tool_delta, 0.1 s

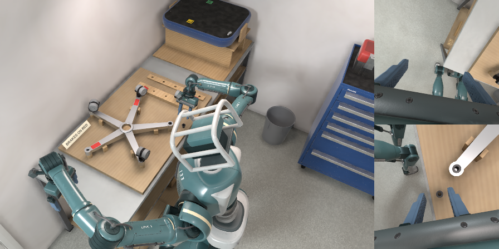R 42 1336 1213, -17 93 -32, -88 0 47, 44. L -401 1107 588, 0 100 0, 31 0 95, 110. Base. Camera 1476, 3 76 65, 100 -5 0

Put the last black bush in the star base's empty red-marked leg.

R486500523500505500500 L500500500 B500500500
